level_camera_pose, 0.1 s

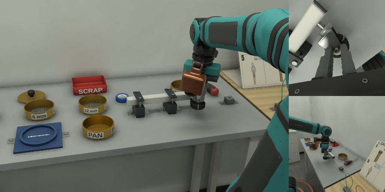R 194 497 963, 0 100 0, 94 0 -35, 15. Camera 576, 1 46 89, 100 -2 0
R548624491500600500594500465015

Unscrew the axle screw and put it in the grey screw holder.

R549624491500600500557500418015
